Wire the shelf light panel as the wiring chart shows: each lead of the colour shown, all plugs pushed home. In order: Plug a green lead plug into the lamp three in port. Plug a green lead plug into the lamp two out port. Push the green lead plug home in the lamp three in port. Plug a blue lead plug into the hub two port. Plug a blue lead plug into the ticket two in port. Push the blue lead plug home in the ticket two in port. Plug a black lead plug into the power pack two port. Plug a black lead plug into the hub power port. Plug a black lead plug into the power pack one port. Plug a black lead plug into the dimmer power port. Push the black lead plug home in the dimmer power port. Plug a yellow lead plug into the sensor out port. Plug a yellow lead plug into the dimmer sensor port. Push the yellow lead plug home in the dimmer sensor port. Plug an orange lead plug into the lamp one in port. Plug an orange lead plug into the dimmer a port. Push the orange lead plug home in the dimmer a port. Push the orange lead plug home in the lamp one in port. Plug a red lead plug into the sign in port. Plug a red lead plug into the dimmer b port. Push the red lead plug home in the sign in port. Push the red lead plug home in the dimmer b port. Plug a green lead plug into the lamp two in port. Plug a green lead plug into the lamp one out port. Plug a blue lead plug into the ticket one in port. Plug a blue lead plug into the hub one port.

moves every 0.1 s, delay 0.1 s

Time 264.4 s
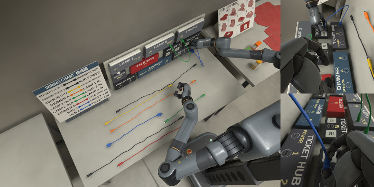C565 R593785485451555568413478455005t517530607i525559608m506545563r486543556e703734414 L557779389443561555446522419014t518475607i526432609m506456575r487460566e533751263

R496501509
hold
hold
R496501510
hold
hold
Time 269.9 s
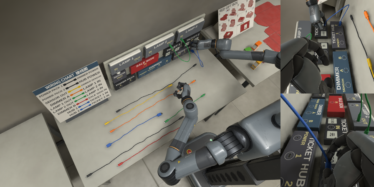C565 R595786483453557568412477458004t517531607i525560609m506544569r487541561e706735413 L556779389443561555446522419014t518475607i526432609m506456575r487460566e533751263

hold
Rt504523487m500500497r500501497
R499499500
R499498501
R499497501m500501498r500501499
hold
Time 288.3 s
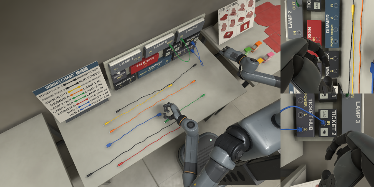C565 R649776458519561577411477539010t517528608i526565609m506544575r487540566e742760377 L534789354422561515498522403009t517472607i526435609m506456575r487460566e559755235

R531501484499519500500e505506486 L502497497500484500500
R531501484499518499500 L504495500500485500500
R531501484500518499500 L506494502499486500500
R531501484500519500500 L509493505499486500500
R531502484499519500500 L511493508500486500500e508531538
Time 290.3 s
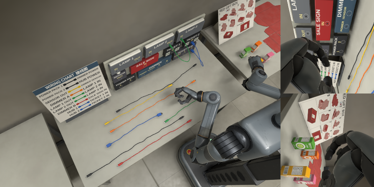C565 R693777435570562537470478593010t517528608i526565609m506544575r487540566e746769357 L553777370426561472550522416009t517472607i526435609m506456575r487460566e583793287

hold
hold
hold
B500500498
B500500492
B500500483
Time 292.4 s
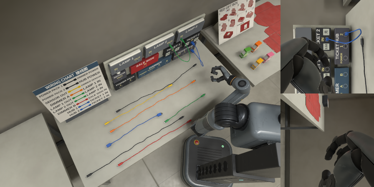C565 R767777382578562487533478592010t517528608i526565609m506544575r487540566e761769287 L616777415424561523489522403009t517472607i526435609m506456575r487460566e590793331

B501500421
B501500425
L500500500 B500500429
B500500434
B500500439
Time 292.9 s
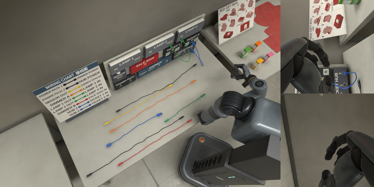C565 R786777345570562465558478578010t517528608i526565609m506544575r487540566e753769256 L651777421434561544461522411009t517472607i526435609m506456575r487460566e602793348

B500500446
R500500501 B500500452
L499500501 B500500460
B500500467
R499500501 L499500500 B500500476
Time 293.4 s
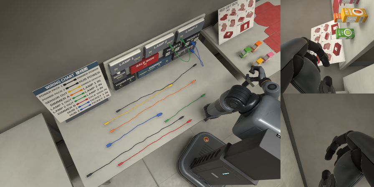C565 R792777317562562451573478565010t517528608i526565609m506544575r487540566e742769237 L675777418444561556444522420009t517472607i526435609m506456575r487460566e613793357

L499500500 B500500483
R500499502499499500500 B500500492
R500499501 B497500499
R500500500500500500500 B489500504
B479500506
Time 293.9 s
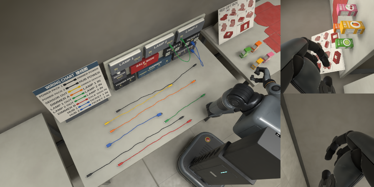C565 R793777309560561448576478561010t517528608i526565609m506544575r487540566e738769232 L682777417447561559440522423009t517472607i526435609m506456575r487460566e615793358

B469500509
B459500512
B451499514
L498499499 B445499515
B440499515
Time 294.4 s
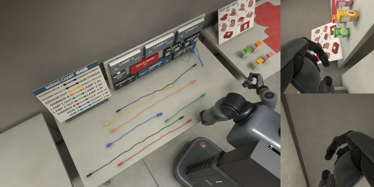C565 R780777300561561450574478564010t517528608i526565609m506544575r487540566e728769221 L665777404445561557442522421009t517472607i526435609m506456575r487460566e601793343

B436499514
B434499516
B434499516
B436499515
B439499514
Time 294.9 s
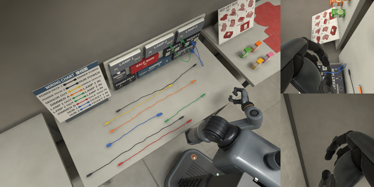C565 R757777280564561454570478568010t517528608i526565609m506544575r487540566e710769199 L636777377442561554447522418009t517472607i526435609m506456575r487460566e576793313

B444499513
B450499512
B458500509
B467500507
B477500506
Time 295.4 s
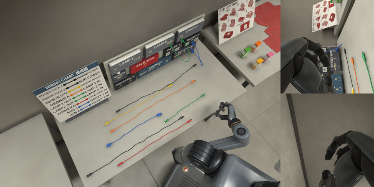C565 R738777263566561457567478571010t517528608i526565609m506544575r487540566e696769179 L613777353440561551451522416009t517472607i526435609m506456575r487460566e556793287

B488500505
B497500503
B502500506
B505500514
B507500524
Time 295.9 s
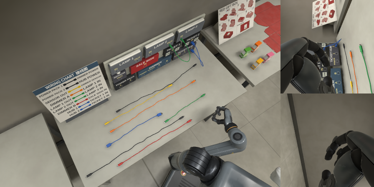C565 R735777260567561458565478573010t517528608i526565609m506544575r487540566e693769175 L608777349439561550453522415009t517472607i526435609m506456575r487460566e552793281

R499499501 B508500533
B510500540
B512500547
L499500501 B514501554
R499500501 B515501560
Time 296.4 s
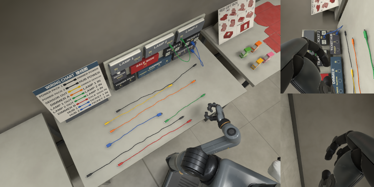C565 R732777283572561467555478580010t517528608i526565609m506544575r487540566e702769193 L594777353433561542464522409009t517472607i526435609m506456575r487460566e548793279

R499500501 B517501565
R499500501 B518501569
L500501500500499500500 B519501574
B520502578
L499500500 B521502581
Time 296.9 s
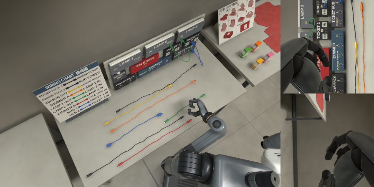C565 R718777324578561486533478592010t517528608i526565609m506544575r487540566e711769230 L567777357424561523489522403009t517472607i526435609m506456575r487460566e541793273

B521502581
B521502580
B521502580
B520502579
B520502577
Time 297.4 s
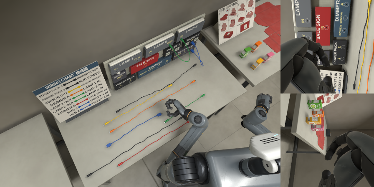C565 R687777367578561511503478598010t517528608i526565609m506544575r487540566e710769276 L533777353421561498519522404009t517472607i526435609m506456575r487460566e534793265

B519502574
B518502570
B517502565
B516501559
B515501553
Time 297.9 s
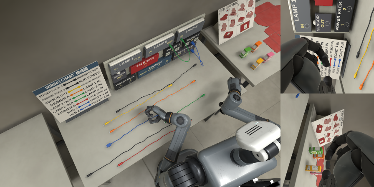C565 R649777396572561533476478595010t517528608i526565609m506544575r487540566e696769315 L505777339425561476545522414009t517472607i526435609m506456575r487460566e531793255

B513501548
L501500500 B511501543
B508501535
R501499499 L501499500 B506501526
B505501518
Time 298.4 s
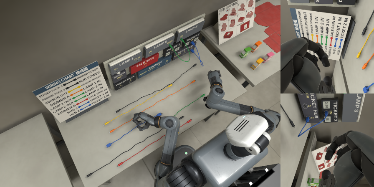C565 R621777409565561545460478589010t517528608i526565609m506544575r487540566e683769337 L490777327430561463560522423009t517472607i526435609m506456575r487460566e530793249

R502500500 L501499500500501500500 B503501510
L500500501
hold
hold
hold
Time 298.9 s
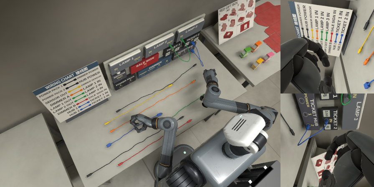C565 R616777411564561547457478587010t517528608i526565609m506544575r487540566e680769341 L487777325431561461562522425009t517472607i526435609m506456575r487460566e530793248

R500500500 L500500500
hold
hold
R493506509 L493506509 B500500500
R485513519 L486513519
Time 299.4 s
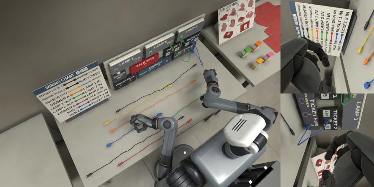C565 R616777411563561547457478587010t517528608i526565609m506544575r487540566e680769341 L487777325431561461562522425009t517472607i526435609m506456575r487460566e530793248

R479518528 L480519528e489499516
R475522532 L477522533e480496519
R474523533 L475523533e476494520
R474522533 L474523533e481494521
R474522533 L475523534
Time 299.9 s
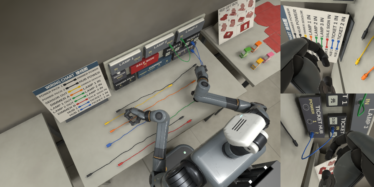C565 R605787426564561547457478588010t517528608i526565609m506544575r487540566e668774351 L476787340431561461562522425009t517472607i526435609m506456575r487460566e522792257

R474522534 L476522534
R474523534 L476523534e483490524
R475522532 L476522532e478487523
R478518526 L479518527e485489521
R483514520 L485514521e493492517
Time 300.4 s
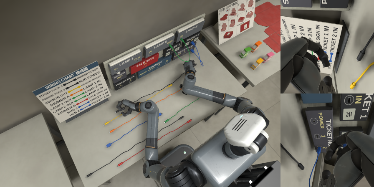C565 R591799444564561546457478588010t517528608i526565609m506544575r487540566e651777360 L463799358431561460563522425009t517472607i526435609m506456575r487460566e514787271

R492507511 L493507511
L498502503
hold
hold
hold
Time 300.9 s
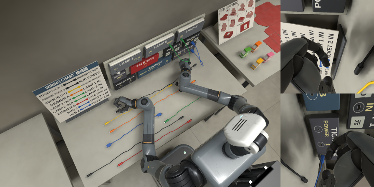C565 R587803449564561547457478588010t517528608i526565609m506544575r487540566e645776363 L458803364431562461562522425009t517472607i526435609m506456575r487460566e512784275

hold
L499512501500499500500
L497525502500497500500
L497530503e495496506
L498528502500499500500e492495504
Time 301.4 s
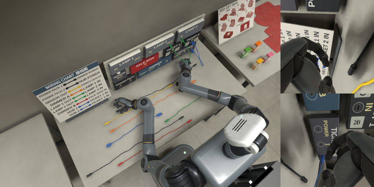C565 R587803449564561547457478587010t517528608i526565609m506544575r487540566e645776363 L458809364432562460564522426009t517472607i526435609m506456575r487460566e513784277

L498522500500499500500
R500500500 L500515500
L500507500
L500502500
Lt500501500
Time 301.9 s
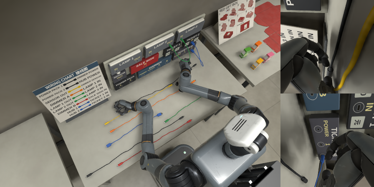C565 R587803450564561547457478587010t517528608i526565609m506544575r487540566e645776363 L457819365433561459565522427009t517472607i526435609m506456575r487460566e511783278

hold
hold
L499502500
L499503500t501500501
L499504500
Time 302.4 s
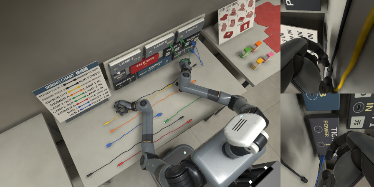C565 R587803450564561547457478587010t517528608i526565609m506544575r487540566e645776363 L457819365433562459565522427010t517472607i526435609m506456575r487460566e511783278

L499506499
L499505499
hold
Lt502495500i500505500
hold
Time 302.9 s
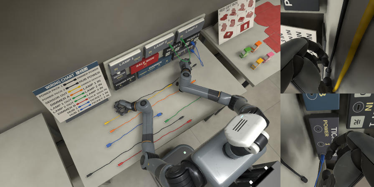C565 R587803450563561547457478587010t517528608i526565609m506544575r487540566e645776363 L457820365433562459565522427010t516472608i526435609m506456575r487460566e511783279

Li500505500
Li500505500
Li499505500
Li499505500
Lt501497500i499505500
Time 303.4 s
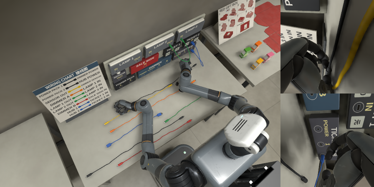C565 R587803450564561547457478587010t517528608i526565609m506544575r487540566e645776363 L457820365433562459565522427003t516468608i525441609m506456575r487460566e511783279

Lt501496500i499505500
Lt501499500i500501500
L499505498499499500500t502498498i500503498m500500499
Lt502495497i500506497m500500497r500500498
Lt502494497i500508497r500500497
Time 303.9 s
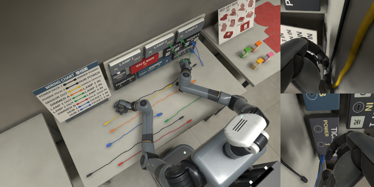C565 R587803450564561547457478587010t517528608i526565609m506544575r487540566e645776363 L457820365433562459565522428000t516466608i525443609m506456575r487460566e511783279

Lm500500497
Lm500500497r500500497
Lm500500497r500500497
Lm500500497
Lm500500497r500500497
